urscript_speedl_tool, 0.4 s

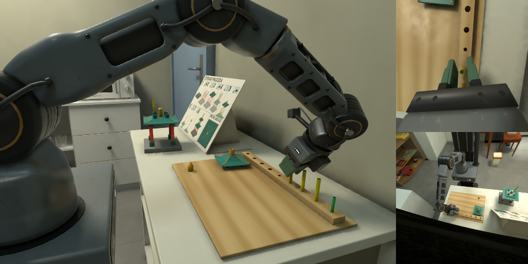R 236 253 578, -28 80 52, 87 -1 48, 22. Base. Camera 320, 0 27 96, 100 0 0

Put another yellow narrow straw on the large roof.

speedl(in_tool([0.000, 0.000, 0.000, 0.00, 0.00, 0.00]), a=5)
rq_move(250)
set_base([0.000, 0.000, 0.000])
